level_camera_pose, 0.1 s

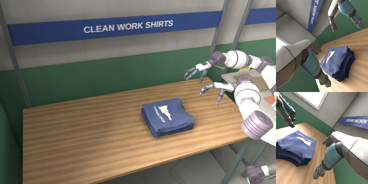R 514 1008 1466, -35 93 -13, -89 -37 -27, 119, tips 21 -14 152, 30 130 154, 6 130 154. L 586 1007 1250, -47 87 -17, 87 41 -27, 119, tips 21 14 152, 30 -128 154, 5 -130 155. Base. Camera 1262, 5 62 78, 100 -8 0
R629752617465593487411463473119t500500500i500500500m500500500 L646752563453587483587541473119t500500500i500500500m500500500 B500500500

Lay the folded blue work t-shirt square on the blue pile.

done
